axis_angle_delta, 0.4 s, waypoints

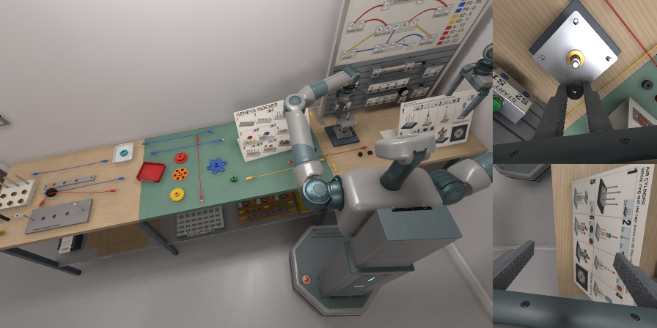R 484 -472 346, 0 0 -100, 100 0 0, 128. L 662 -25 156, 0 0 -100, -89 45 0, 26. Base. Camera -378 445 1192, 58 6 -82, -2 -100 -8

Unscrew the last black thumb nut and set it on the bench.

right position: -0.1 0.0 0.1
left position: 0.0 0.0 0.1; rotation: 0.00 0.00 1.00 58.7; gripper: 0.0
base: 0.0 0.0 0.0
